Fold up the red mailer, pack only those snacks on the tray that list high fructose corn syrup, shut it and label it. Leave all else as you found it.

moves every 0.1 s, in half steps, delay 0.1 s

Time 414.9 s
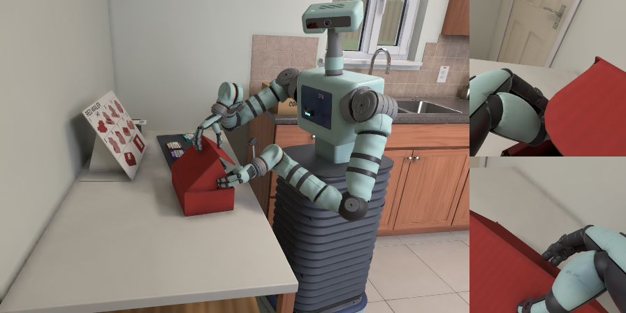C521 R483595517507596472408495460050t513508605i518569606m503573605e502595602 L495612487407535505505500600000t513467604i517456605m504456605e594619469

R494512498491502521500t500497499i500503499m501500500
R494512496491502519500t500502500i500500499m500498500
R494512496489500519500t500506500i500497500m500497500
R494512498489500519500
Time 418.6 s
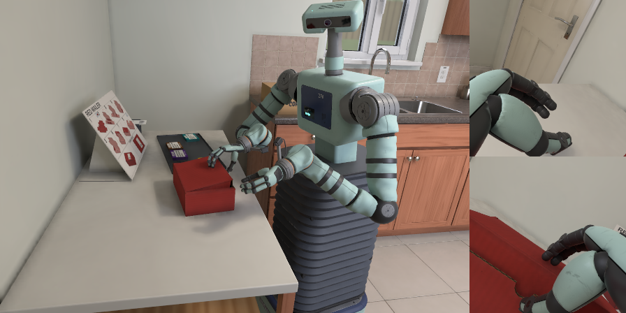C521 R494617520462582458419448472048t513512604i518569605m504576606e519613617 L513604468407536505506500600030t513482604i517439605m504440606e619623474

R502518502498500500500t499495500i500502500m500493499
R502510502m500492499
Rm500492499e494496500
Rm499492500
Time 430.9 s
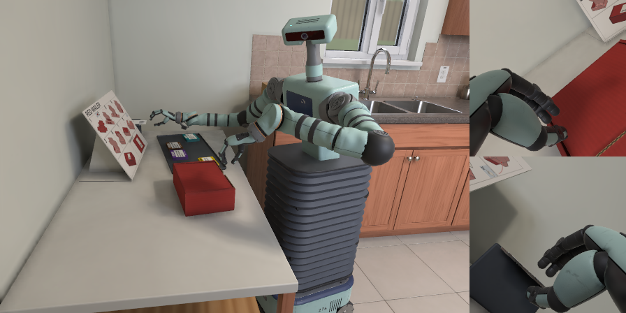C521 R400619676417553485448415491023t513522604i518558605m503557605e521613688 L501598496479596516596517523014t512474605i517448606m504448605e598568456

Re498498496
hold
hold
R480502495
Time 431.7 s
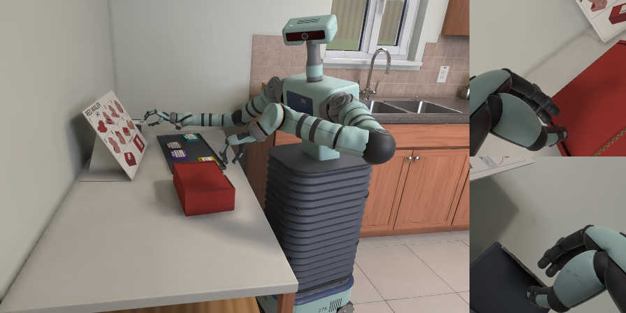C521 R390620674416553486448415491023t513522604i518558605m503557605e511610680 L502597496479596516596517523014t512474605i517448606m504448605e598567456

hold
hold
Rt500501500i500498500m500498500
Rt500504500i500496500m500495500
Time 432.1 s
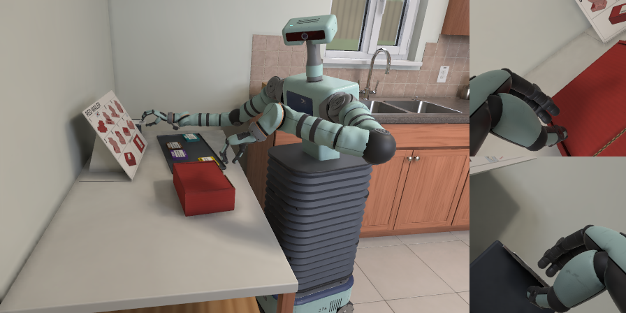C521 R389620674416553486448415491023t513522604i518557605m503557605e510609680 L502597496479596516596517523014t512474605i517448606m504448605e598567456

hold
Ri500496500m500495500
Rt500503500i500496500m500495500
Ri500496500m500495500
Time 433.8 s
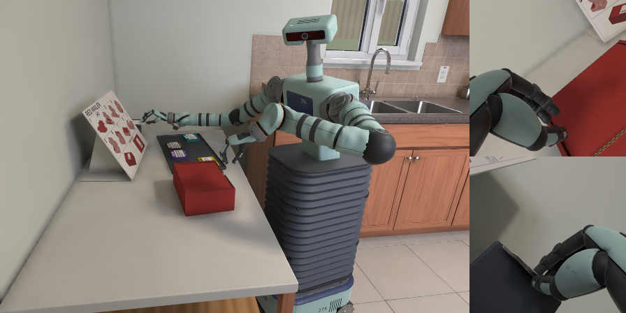C521 R389620674416553486448415491000t513534604i518546606m503548605e510609680 L502597496479596516596517523014t512474605i517448606m504448605e598567456

Rt501510496m501496498
Rt501511496i499490496
R502494500t501512495i500489495m500496498
R508468502
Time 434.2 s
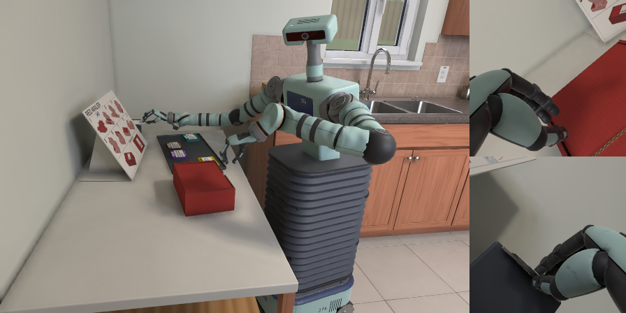C521 R389619674416553486448415491000t513535604i517546605m504547605e510609680 L502597496479596516596517523014t512474605i517448606m504448605e598567456

R518440503t502513494i499489495m500496498
R538424502
R554424495
R572436490500498502500
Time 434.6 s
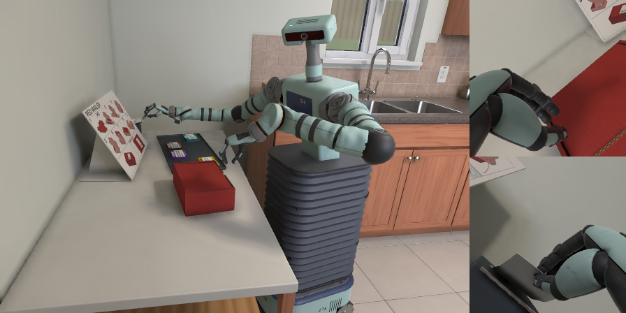C521 R394607674416553486447415491000t512537603i516544605m504546604e517604692 L502597496479596516596517523014t512474605i517448606m504448605e598567456

R587450483500496502500
R595458476500496500500
R594462468
R585468451500496500500
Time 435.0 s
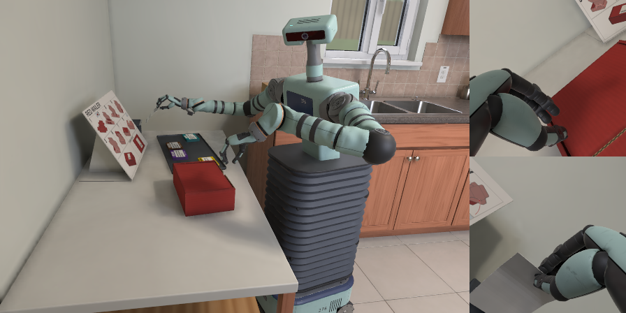C521 R413597670417553485448415490000t512537603i516544605m504546604e533601704 L502597496479596516596517523014t512474605i517448606m504448605e598567456

R574474432
R557482417500496502500
R543488405
R532492398500496500500
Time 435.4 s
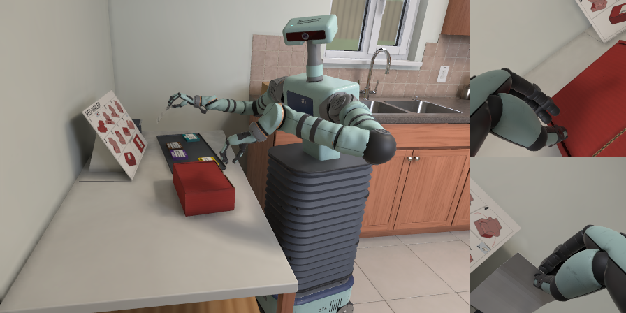C521 R428593654417553483448415489000t512537603i516544605m504546604e537605702 L502597496479596516596517523014t512474605i517448606m504448605e598567456

R526494396
R524496396498496500500
R524496398t503511496i501490496e461536446
R524494398500496500500
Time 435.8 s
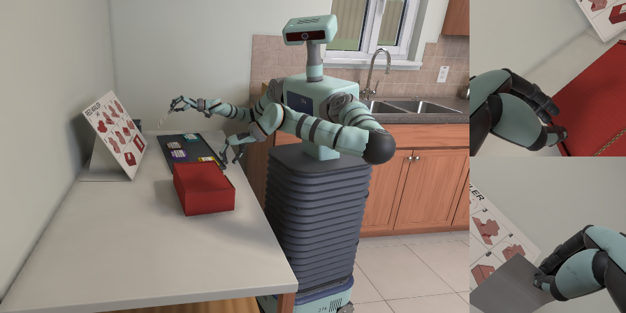C521 R434593631417553482448415489000t512537603i516544605m504546604e529614691 L502597496479596516596517523014t512474605i517448606m504448605e598567456

R524494396500494500500
R524496396
R524496398500496500500e465534418 L500496500500502502500
R524496398500496500500e469526416 L488500499498516504500
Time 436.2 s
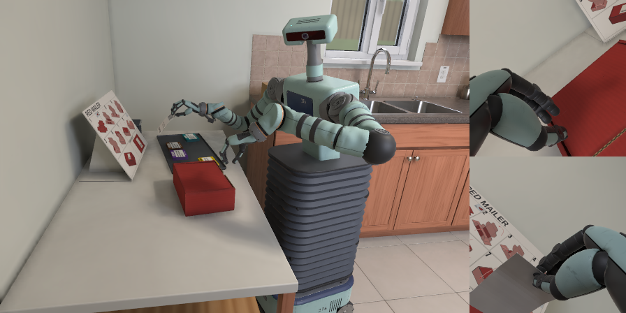C521 R439592607418553480448415487000t513536603i518544605m504546604e521622674 L502597496479596516596517523014t512474605i517448606m504448605e598567456

R524496398500496500500e475522411 L474502498496530506500
R524496396500496500500e479518409 L470504496494534508500
R524498398500496500500e483514409 L470504494494534508500
R526496400500496500500e487510411 L470504494496536508500
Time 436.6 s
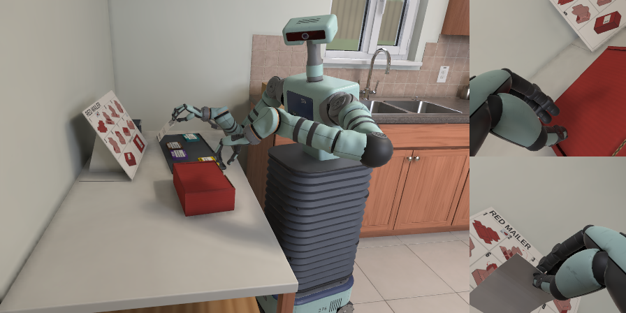C521 R444592584418553478449415486000t513536603i518544605m504546604e517627654 L496599495478596518598522501014t512474605i517448606m504448605e595571456

R528496400e491504412 L468502496497536510500
R532498400498496500500e497500414 L468502498495536510500
R536498404498496500500e501498420 L470504498494534508500
R545500407500496500500e488486433 L470504498494534508500
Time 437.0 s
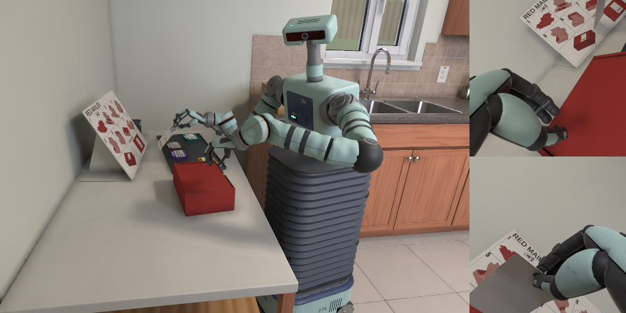C521 R450592561419553476449415485000t513536603i518544605m504546604e516627634 L489600494477595522592528474014t512474605i517448606m504448605e588576458

R551502409500496500500e479476443 L468502496494536508500
R553504413t504511496e492482438 L468504496494536508500
R557506417500496500500e514490431 L468504498495536510500
R563506418e526494430 L468504498495534510500
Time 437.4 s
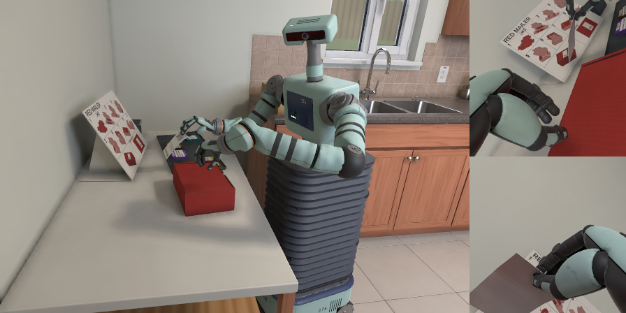C521 R461594541419553475450415484000t513536603i518544605m504546604e516624620 L481602492478594525580532449014t512474605i517448606m504448605e578582462

R565506418e528488430 L468502498494534508500
R565506418500496498500e512476435 L470502498494534506500
R560504424e497466442 L470502498494532506500
R536502456e494476464 L482502499496520504500
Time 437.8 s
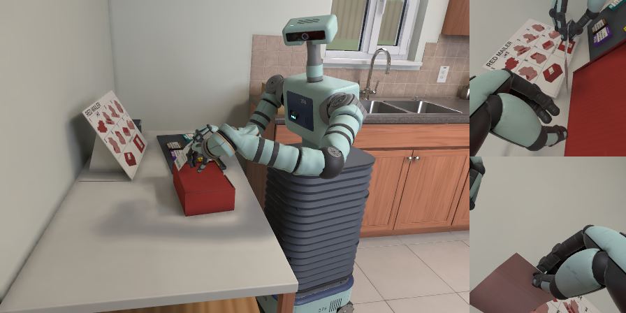C521 R476595522419553474450415483000t513536603i518544605m504546604e519619606 L474603491479594528561534429014t512474605i517448606m504448605e565583468

L496498502498506502500
R504496502
hold
hold
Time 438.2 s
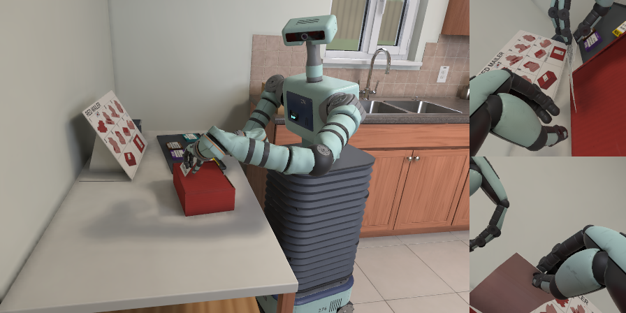C521 R479596518420553473450415483000t513536603i518544605m504546604e519618604 L472603491479594528556535425014t512474605i517448606m504448605e563583469

hold
R498498506
R498498506 L500496504
hold
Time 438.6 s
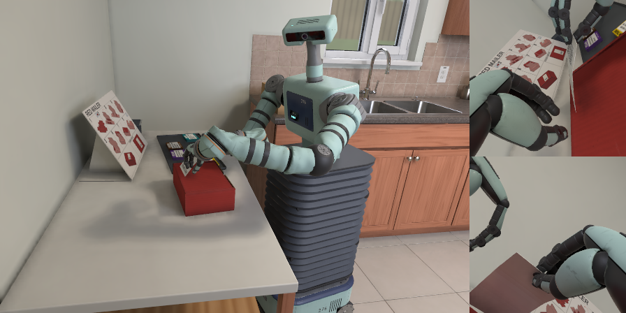C521 R478596518420553473449415483000t513536603i518544605m504546604e519619604 L472603491480594528557535425014t512474605i517448606m504448605e563583469

R500498504
hold
hold
R508512504500502500500e498498502
R516528505500504500500e498500504 L501498510
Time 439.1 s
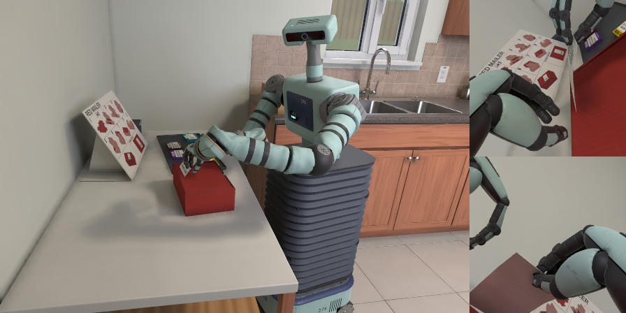C521 R478597518420553473449415483000t513536603i518544605m504546604e519619605 L472603491480594528557535425014t512474605i517448606m504448605e563583469

R523536509e496502508 L492502541498502500500
R527540510e497504510 L484506571
R525540511e497504510 L479506585500502500500
R521540509e496504508 L479512587
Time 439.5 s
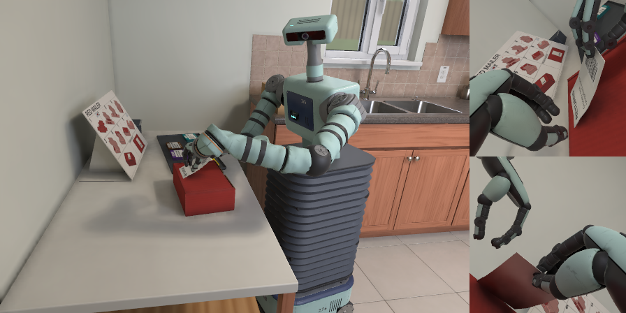C521 R483606520419553475449415484000t513536603i518544605m504546604e519620607 L470605501480594527556534424014t512474605i517448606m504448605e560585472

R514534507e500504506 L485528579500502502500
R508526504e504504504 L488542565
R504514502 L494546536
R502504502500500500500 L501540512
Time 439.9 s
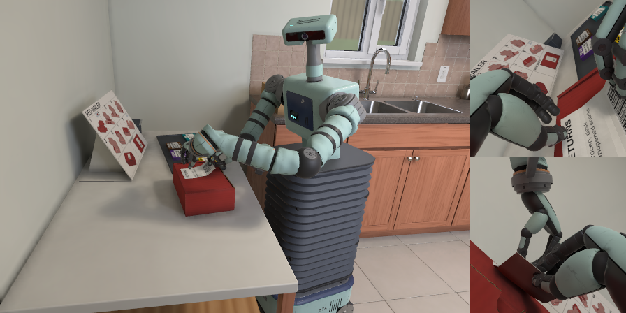C521 R486613520419553475449415484000t513536603i518544605m504546604e519621609 L466613517480594528555534424014t512474605i517448606m504448605e557591477

L502520504
Rt503509497i499492497m500498500
Rt501503499i500497499m500499500 L498512504t501504501
Rt500499500i500501500m500501500 Lt501505501
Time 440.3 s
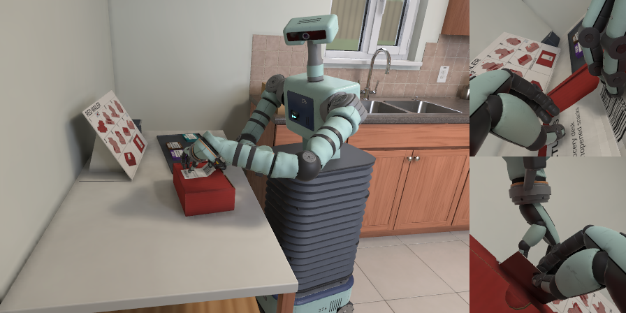C521 R486614520419553475450415484000t513536604i518544605m504546604e519621609 L466615517479594528555535424010t512471604i517448606m504448605e557591477

Rt500499500i500501500m500502500
Rt500498500i500502500m500503500 Lt501507502
Rt500498500i500503500m500503500 Lt501508502
Rt500494500i500506500m500505500 Lt501508503
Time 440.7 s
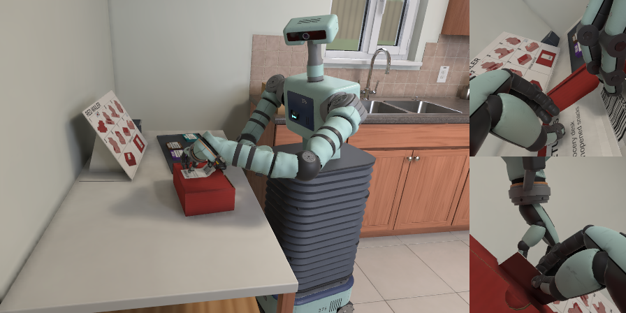C521 R486613520419553475449415484001t513534604i519546605m504548604e519621609 L466615517480594528555534424010t512470603i517448606m504448605e557591477

Rt500492500i500506500 Lt501509503
Rt500491500i499505500m500503501 Lt501510503
Rt500493500
R500496504t500495500 Lt502511502
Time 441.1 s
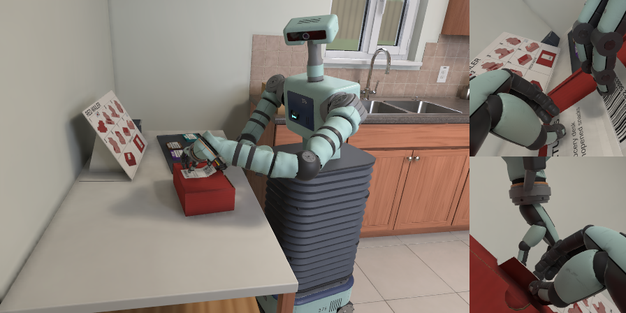C521 R486613520419553475449415484014t513525604i518552605m504552605e519621609 L466615517479594528555534424011t512471604i517448606m504448605e557591477

R510496505
R523496509 Lt502512502
R539492514t499500500
R549490517t500501500e514510501 Lt497513503
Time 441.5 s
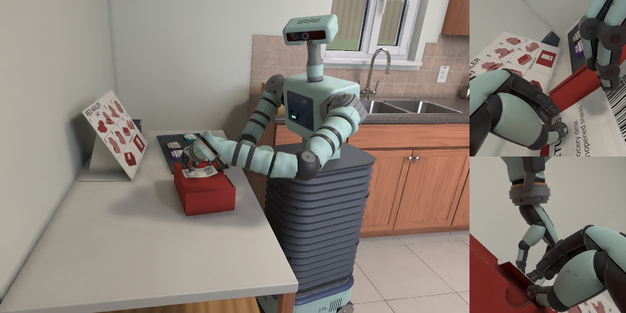C521 R488614522419553475449415484018t513522604i518553605m504553605e521623610 L466615517480594528555534424011t519472604i517448606m504448605e557591477

R539492512e506504500 Lt494513503
Rt500502500 Lt493514503
Rt500502500 Lt491515503
Rt500502500 Lt490516502
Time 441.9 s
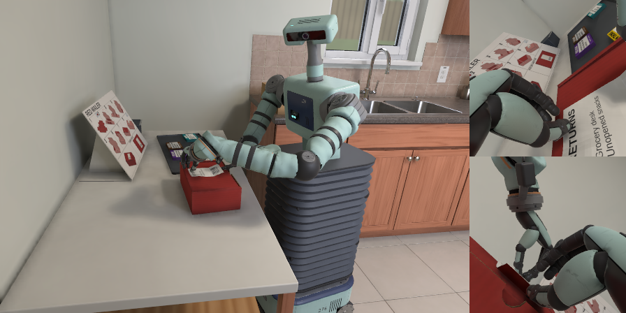C521 R495613523419553474450415484017t513524604i518553605m504553605e522623610 L466615518480594528555535424010t520471604i517448606m504448605e557592478

Lt488517502
Lt487517501
Lt486518501
R498498498 Lt485518501
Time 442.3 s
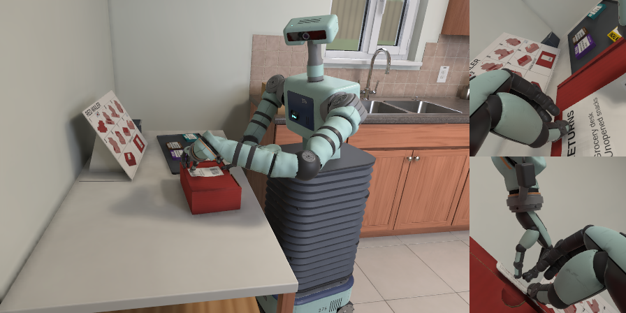C521 R494613523419553475449415484015t513525604i518553605m504553605e522623610 L466615518480594528555535424011t517471604i517448606m504448605e557592478

Lt485518501
Lt484519501
hold
Lt485520501
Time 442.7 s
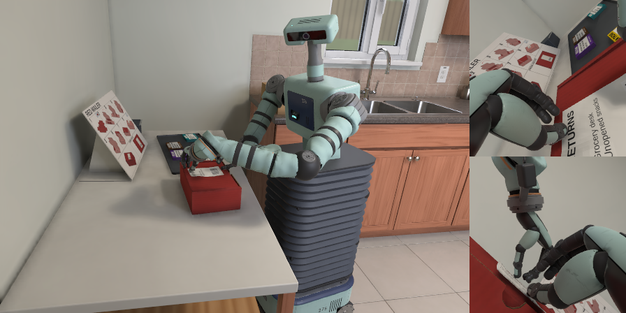C521 R494613523419553475449415484015t513525604i518553605m504553605e522623609 L466615518480594528555535424012t513472604i517448606m504448605e557592478

Re486490497 Lt486520500
Re463474492
R498500498e451460487 Lt488520500
Re451456483 Lt489520500
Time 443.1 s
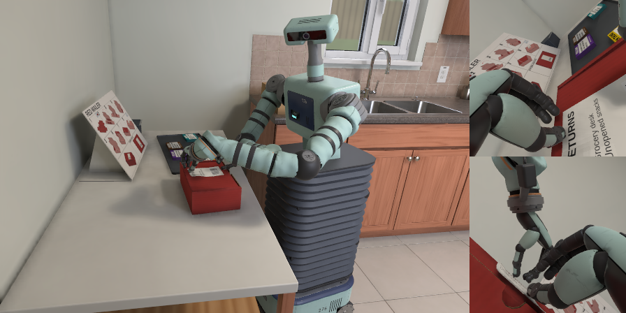C521 R494613523419553474450415484015t513525604i518553605m504553605e515618608 L466615518480594528555535424013t511473604i517448606m504448605e557591478

Re455454483 Lt490520501
Re459452482 Lt490521501
Re475466487 Lt491521501
hold
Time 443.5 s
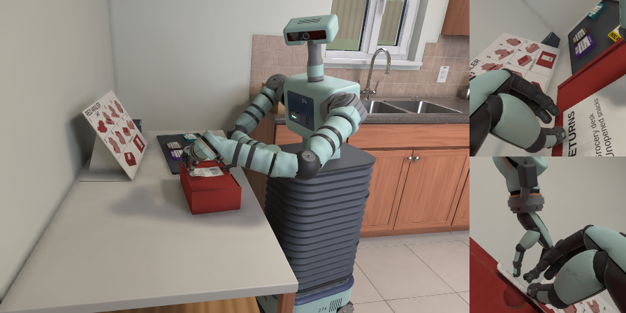C521 R494613523419553474450415484015t513525604i518553605m504553605e507609605 L466615518480594528555535424013t511473604i517448606m504448605e557591478

Lt492520501
hold
Lt493520501
R502498506500500498500t500496500i500504500m500505500
R515498521497494490500t500491500i500510500m500510500 L500512496t493520501
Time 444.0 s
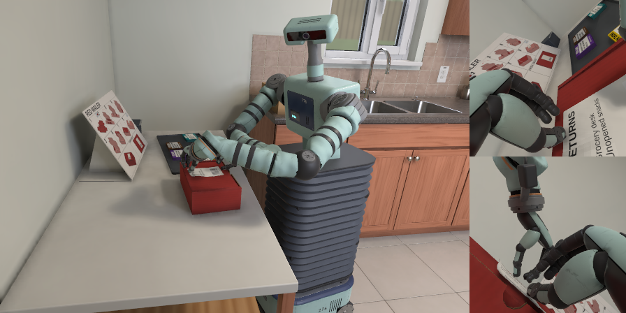C521 R494613523419553474449415484016t513525604i518553605m504553605e507609605 L466615518480594528555535424013t511473604i517448606m504448605e557591478

R518498537495488484500t500489500i500511500m500511500 L500508496t493521501
R500502540495484480500m500508500e467500552 Lt494521502
R482508539495482476500e453486559
R476512539495482474500t498492500e454482567 Lt495519501
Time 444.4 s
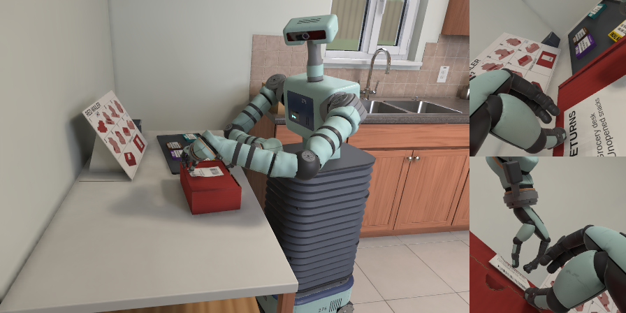C521 R496613530430562465441422481032t515520604i518564605m504564605e501609616 L466615518480594528555535424014t511475604i517448606m504448605e557591477

R476514539494482472500t497490501e456476571 Lt496518501
R474516538496480472500t495487501 Lt497518501
R472520536496480474500t495492502i500497500m500497500
R466530532498484474500t495496501m500498500 Lt498517501
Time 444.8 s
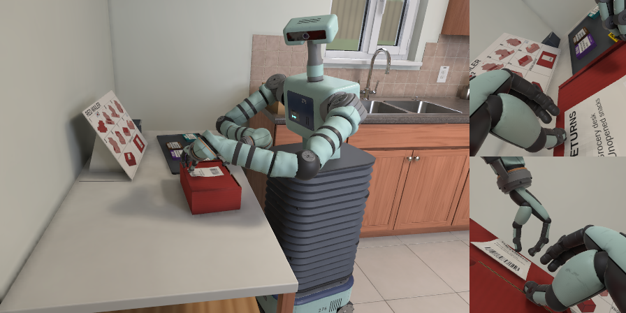C521 R492615538450572453429434475028t519524603i518565605m504565605e492603631 L466615518479594528555535424014t510475604i517448606m504448605e557591478

R463534524501486478500t493491502m500497500 L506510498
R475528513501492488500t492484503 L522510503t499517502
R484522505t489478504 L539510508t501516502
Rt485474505 L547510511500502498500t505514502
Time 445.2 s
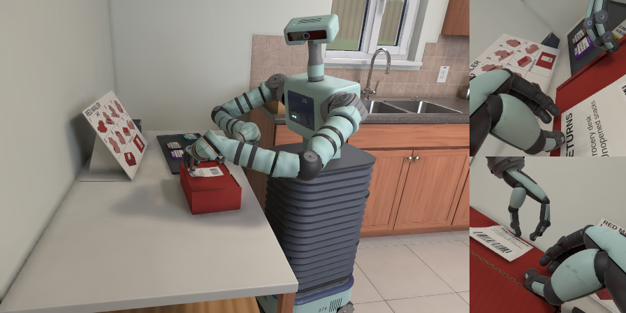C521 R488618542464577447423444470016t526533600i518562605m504562605e488597639 L469615518479594528555535424016t506477604i517448606m504448605e560592475

Rt483472505 L549510513t508513502
Rt480469504 L547510515t509511502
Rt478466503 L547510517t511509502
Rt476463502 L547510515t510508501
